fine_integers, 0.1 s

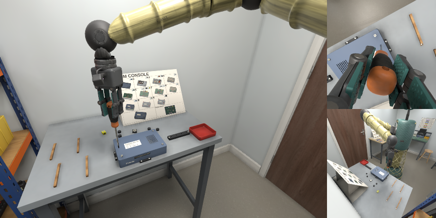R 767 -143 234, -1 2 -100, 93 36 0, 31. Base. Camera 329 110 472, 57 -70 -44, -77 -63 1
76684,-14303,23411,-17708,-25720,-146,3085,0,0,0

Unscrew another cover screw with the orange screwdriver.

78000,-14877,23481,-23575,-20642,-245,2161,0,0,-2
